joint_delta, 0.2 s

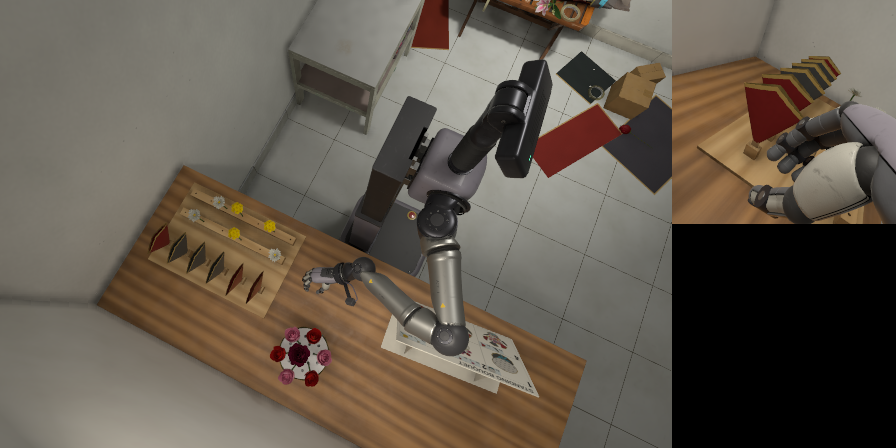R joints 106 57 -74 143 -7 50 122, -167 -445 192, -11 -50 -86, -98 -11 19, 22, tips 12 22 105, 18 56 105, 3 56 105, -11 57 103. Torso joints 829. Base. Camera -76 -491 1427, -9 21 -97, 90 44 1

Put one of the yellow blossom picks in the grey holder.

R443540537502500515388501t500500500i500501500m500501500r500500500 B500500500
